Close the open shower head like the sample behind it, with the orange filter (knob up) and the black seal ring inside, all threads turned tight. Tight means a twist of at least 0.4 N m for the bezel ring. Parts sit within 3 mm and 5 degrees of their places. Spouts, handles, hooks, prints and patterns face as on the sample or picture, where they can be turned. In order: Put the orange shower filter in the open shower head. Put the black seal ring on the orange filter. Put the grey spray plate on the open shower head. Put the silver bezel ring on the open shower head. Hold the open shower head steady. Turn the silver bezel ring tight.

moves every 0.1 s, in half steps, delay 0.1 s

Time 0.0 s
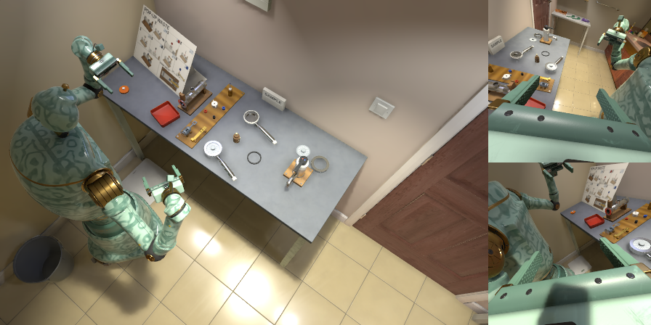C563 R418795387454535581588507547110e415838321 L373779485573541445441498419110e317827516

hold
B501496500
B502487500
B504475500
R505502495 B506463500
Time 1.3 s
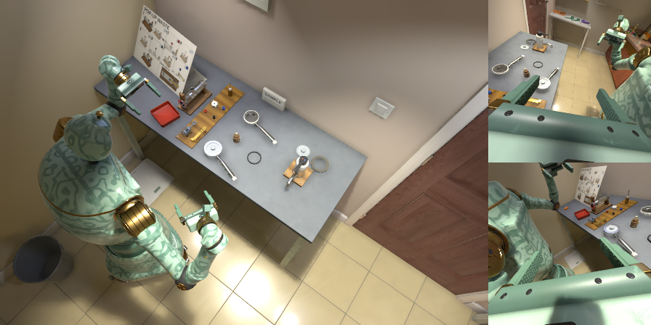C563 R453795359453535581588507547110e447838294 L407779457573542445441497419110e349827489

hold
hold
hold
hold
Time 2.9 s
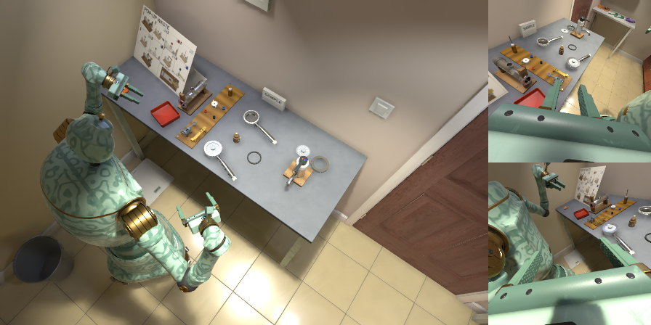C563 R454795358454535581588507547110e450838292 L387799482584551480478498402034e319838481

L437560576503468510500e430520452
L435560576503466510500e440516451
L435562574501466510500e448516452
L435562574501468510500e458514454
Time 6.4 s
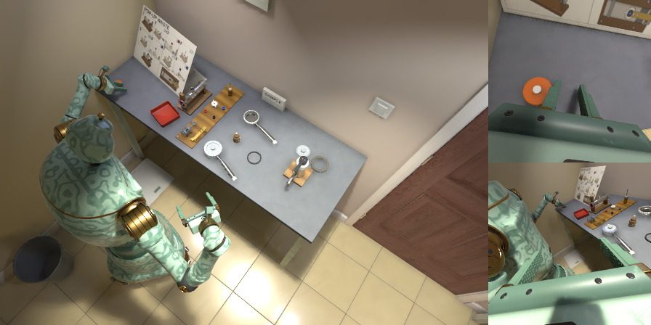C563 R454795358454535581588507547110e449838292 L341860548556571543561500421034e289843458

L498478502500498500500
L495464505500494500500
L482456516502486500500
L468462528500480500500e482476516
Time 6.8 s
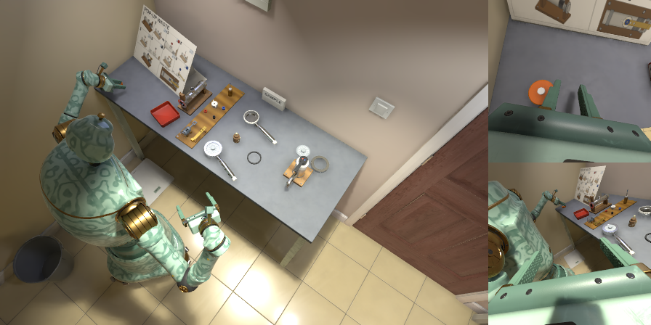C563 R454795358454535581588507547110e449838292 L340854549554571546564500423034e288842460

L461484535500478500500e484480512
L461512537500478500500e491490505
L472530526500482500500e495500495
L484538512502488500500e502508488
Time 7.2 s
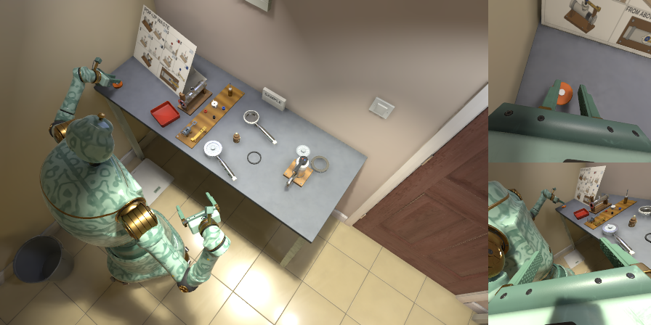C563 R454795358454535581588507547110e450838292 L332852557546571554576500435034e285838462

L494532503502492500500e506512489
L498522500e505510493
L500512500e505506497
L500506500
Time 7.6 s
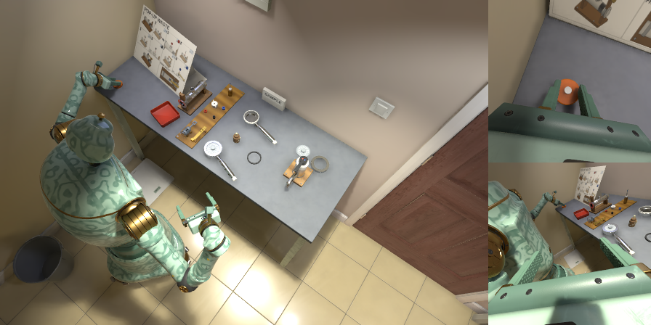C563 R454795358454535581588507547110e450838292 L331858558543570556579500439034e286840460

hold
hold
hold
L500498500500500500476
hold
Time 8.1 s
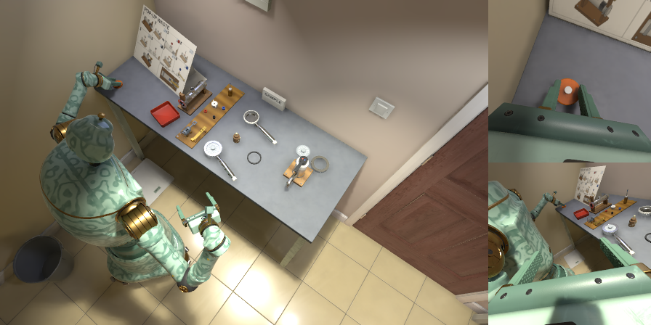C563 R454795358454536581588507547110e449838292 L331859558543570556579500439034e286840460

hold
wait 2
L500494500500500500496
L500478498500502500500
L503456496500504500500
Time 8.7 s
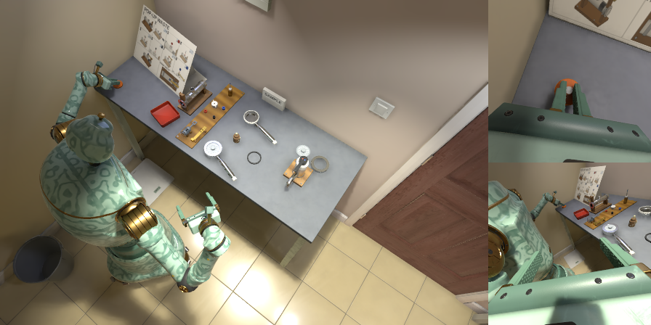C563 R454795358454535581588507547110e449838292 L331859558543570556579500439014e286840460

L507432493500508500500
L514414488500512500500
L519402480498514500500e481456532
L523398479498516500500
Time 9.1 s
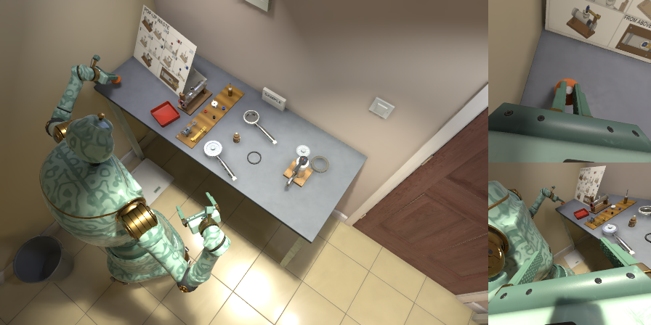C563 R454795358454535581588507547110e449838292 L332845556546570554575501434014e282833464

L525398479500516500500
L525400477500516500500
L523412477500514500500
L519428482500512500500
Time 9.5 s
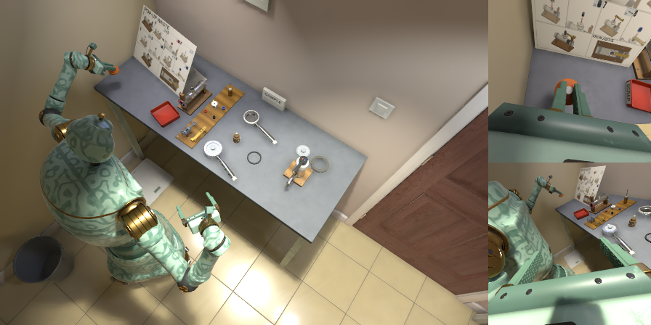C563 R454795358454535581588507547110e450838292 L338823551552571548567501426014e278822471

L514450488500508498500
L507474493500504498500
L503490496
L500496500500502500500
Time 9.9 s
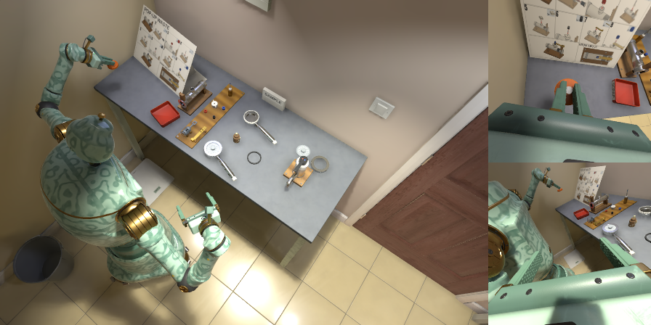C563 R454795358454535581588507547110e450838292 L341812548555571544562500422014e278816475

hold
hold
hold
B501497500
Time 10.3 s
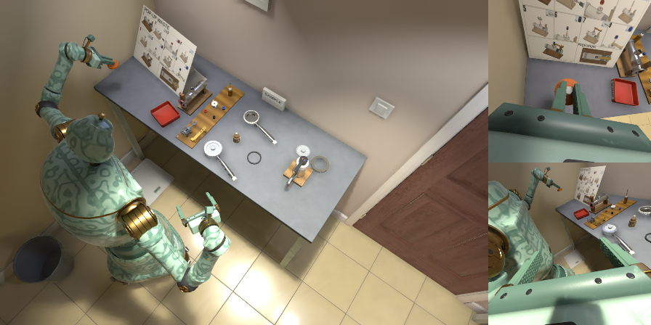C563 R454795358454535581588507547110e450838292 L341811548556571544561500421014e278815475

B504492500
B507485500
B509479500
B512473500
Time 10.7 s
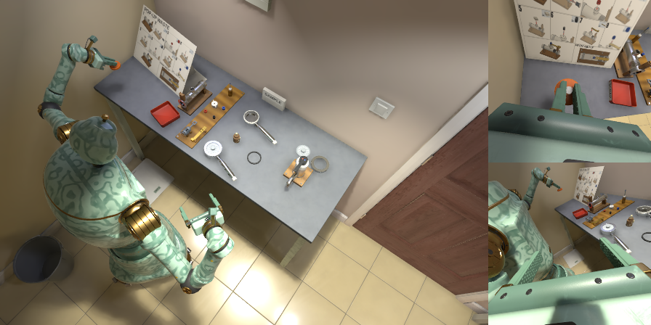C563 R458795357454536581588507547110e453838291 L345811546556571544561500421014e281815474

B515468500
B517463500
B519458500
B521453500
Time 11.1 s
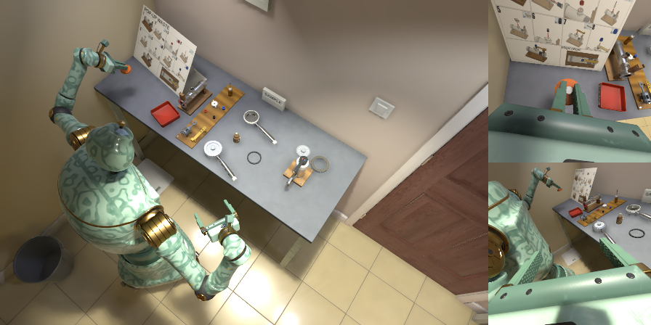C563 R473795350454536581588507547110e467838285 L360811540556571544561500421014e295815468

B522449500
B524445500
B526442500
B527440500
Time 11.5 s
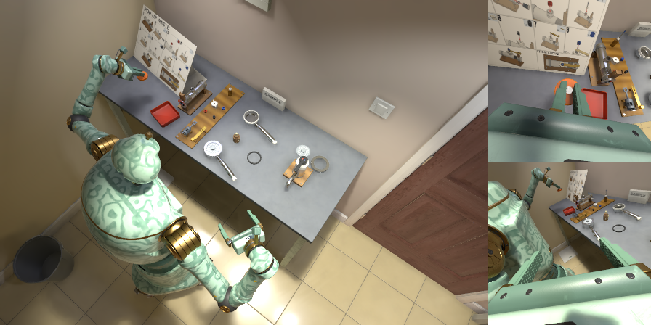C563 R496795339454536581588507547110e489838274 L383811529556571544561500421014e317815457

B528438500
B529436500
B529435500
B529435500
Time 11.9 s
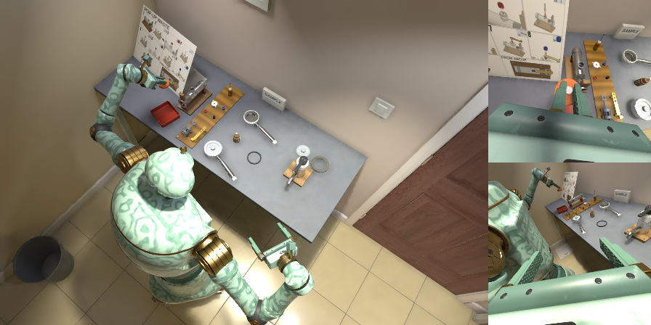C563 R524795327454536581588507547110e517838262 L411811517556571544561500421014e345815445

B529435500
B529436500
B528437500
B527439500
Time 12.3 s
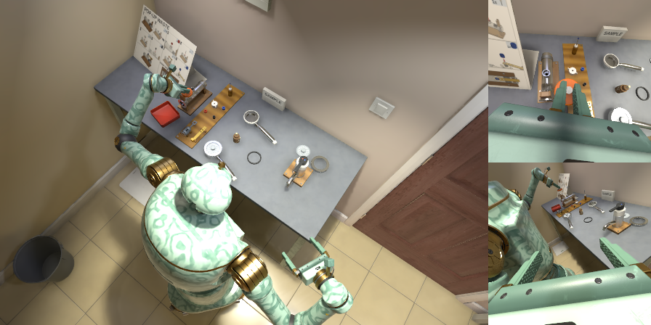C563 R553795314454535581588507547110e546838249 L440811504556571544561500421014e374815432

B526442500
B525446500
B523449500
B521452500
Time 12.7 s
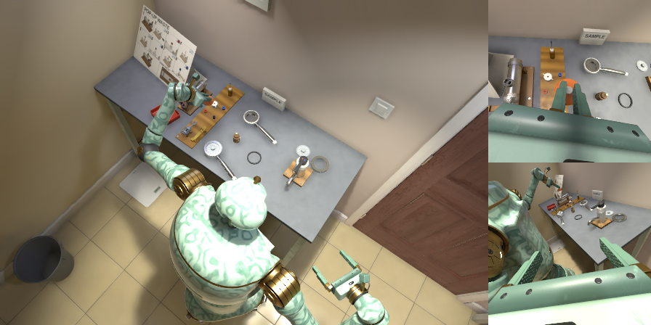C563 R579795303454535581588507547110e572838238 L466811493556571544561500421014e400815421

B519457500
B517462500
B515467500
B512473500
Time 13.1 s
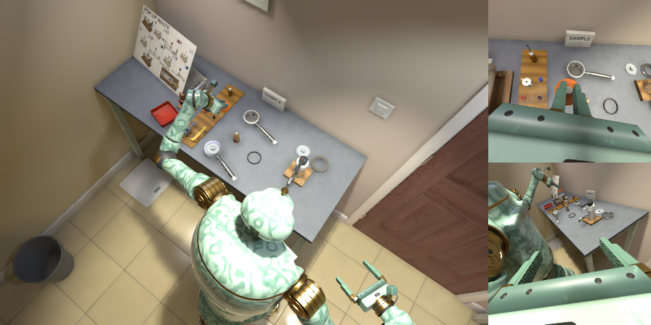C563 R597795294454535581588507547110e591838229 L484811484556571544561500421014e419815412

L498500500 B510479500
B507484500
B504490500
hold
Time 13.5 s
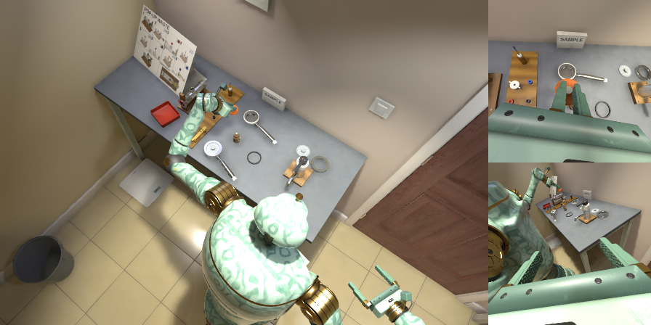C563 R606795291453535581588507547110e601838225 L493811480556571544561501421014e429815408

hold
hold
hold
hold
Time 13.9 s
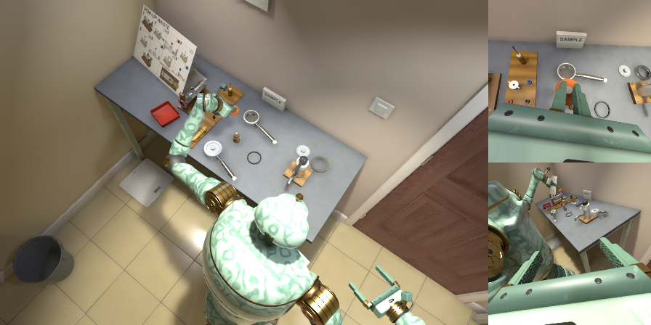C563 R606795291454536581588507547110e602838224 L493811480556571544561500421014e430815407

hold
hold
L500502500500502500500
L504508503500504500500
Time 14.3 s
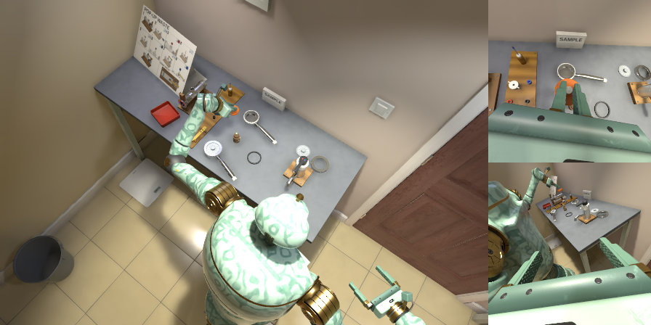C563 R606795290454536581588507547110e602838224 L493811480556571544561500421014e430815407

L513528510500506500500
L520548517500510500500
L527568522500516500500
L533584527500518500500
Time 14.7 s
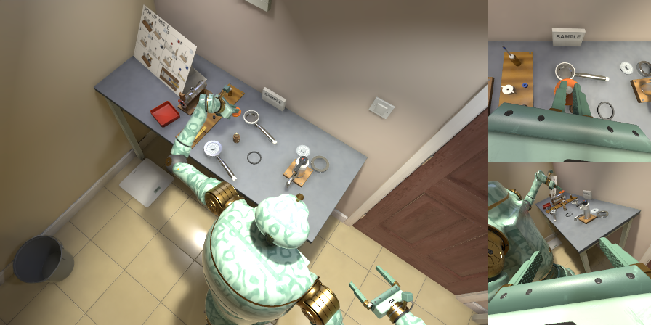C563 R606795290454535581588507547110e602838224 L496817482558571541557501418014e431817408

L536590529500518498500
L534588529500518498500e532522515
L529576522500516500500e532520515
L520560515500512500500
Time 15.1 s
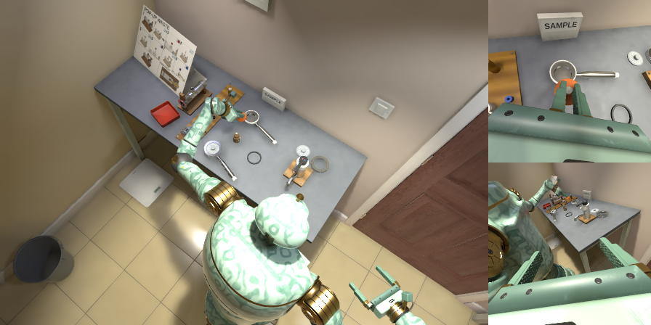C563 R606795290454536581588507547110e602838224 L504838490564571531544500410014e436820410

L511536508500508500500
L504514503
L500504500502502500500
hold
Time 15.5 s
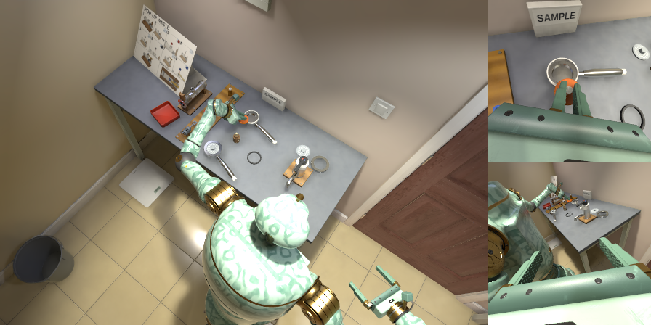C563 R606795290454536581588507547110e602838224 L506845491565571528539500408014e440822412

hold
hold
L502500502
L507500507
L522502517
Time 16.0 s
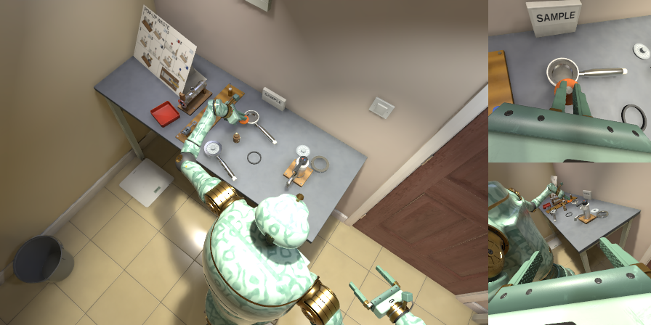C563 R606795290454536581588507547110e602838224 L507846492565571528539500408014e440822412

L534502529
L539506536
L538514533500500500500
L525524522
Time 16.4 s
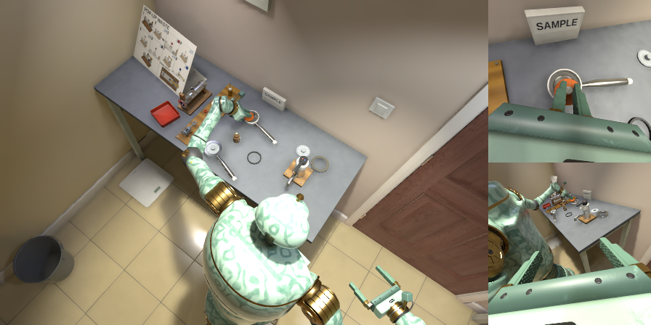C563 R606795290454536581588507547110e602838224 L513847497565571528539500408014e447821417

L511530510
L502528502
L500522500
L500520498
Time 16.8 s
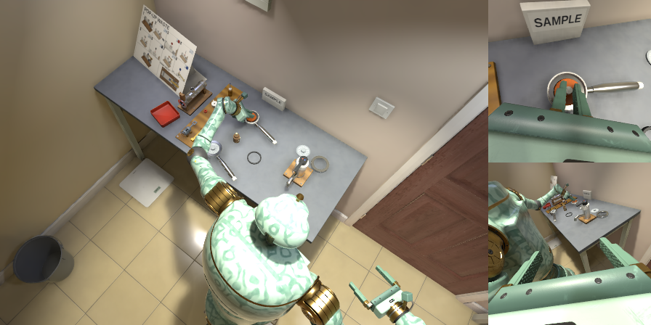C563 R606795290454536581588507547110e602838224 L516853500565571528539500408014e452823419

L498518498
L498510500
L500504500
hold
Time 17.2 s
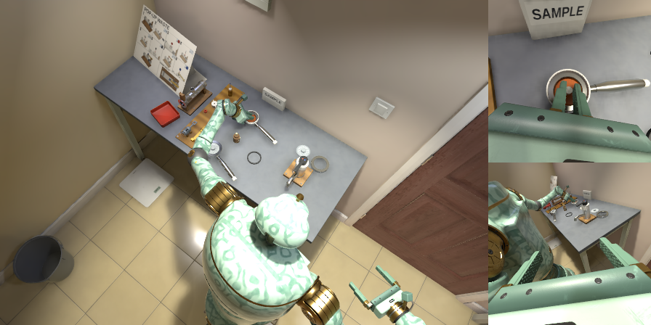C563 R606795290454536581588507547110e602838224 L516857500565571528539500408014e453824418

hold
L500502500500500500510
L500502500500500500508
hold
hold
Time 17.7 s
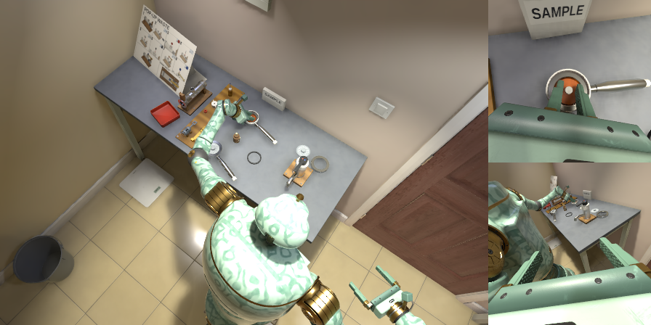C563 R606795290454536581588507547110e602838224 L516857500565571528539500408024e453824418

L498496498
L498494498
L500488500
L500468498500502500500e499492504
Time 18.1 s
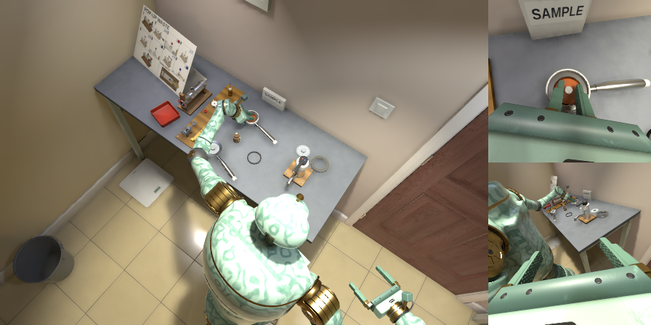C563 R606795290454535581588507547110e602838224 L516856500565571528539500408022e453824418

L499446492500504500500
L496432469500508500500
L496430445498510500500
L493450418498510500500e446496470
